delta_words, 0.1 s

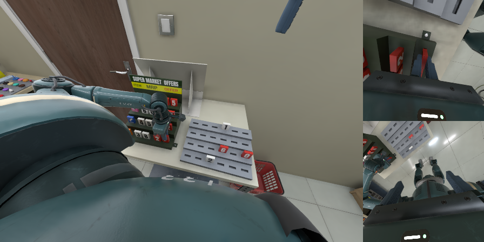R 158 19 126, 0 100 0, 80 0 -60, 110. L -80 489 351, 1 100 0, -24 0 -97, 11. Base. Head 37 47. Camera 558, 0 73 68, 100 0 0

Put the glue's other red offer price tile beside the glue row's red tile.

R right 0 L left 1 down 7 tipaway 0 close 11 B500500500 E499499
